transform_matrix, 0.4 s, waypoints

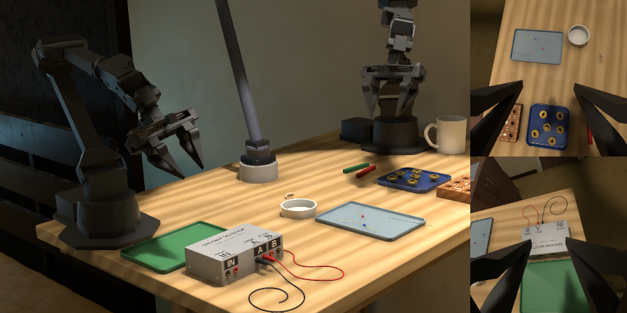R 335 -434 190, 63 18 -75, 6 -98 -18, 44. L 334 107 204, 13 -44 -89, -99 -16 -7, 66. Camera 1412 -1141 565, -77 58 -27, 61 79 -6
right matrix: 0.774 0.065 0.630 0.335 -0.067 -0.981 0.183 -0.434 0.630 -0.183 -0.755 0.190; gripper: 0.044
left matrix: 0.110 -0.985 0.131 0.334 -0.887 -0.157 -0.435 0.107 0.449 -0.069 -0.891 0.204; gripper: 0.066

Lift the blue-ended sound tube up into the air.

right matrix: 0.663 0.295 0.688 0.363 -0.085 -0.884 0.461 -0.285 0.744 -0.364 -0.561 0.157
left matrix: 0.111 -0.985 0.130 0.334 -0.886 -0.157 -0.436 0.106 0.450 -0.067 -0.890 0.204
